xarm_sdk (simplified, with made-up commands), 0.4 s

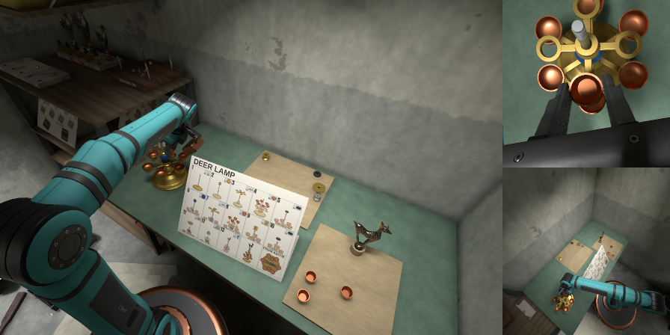R 601 114 191, 5 40 -91, 99 -12 0, 35. Camera -76 -372 805, 72 16 -67, 24 -97 2
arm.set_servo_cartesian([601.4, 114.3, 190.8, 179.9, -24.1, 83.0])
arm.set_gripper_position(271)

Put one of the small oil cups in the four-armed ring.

arm.set_servo_cartesian([602.5, 114.7, 177.0, 179.9, -24.1, 83.0])
arm.set_gripper_position(180)
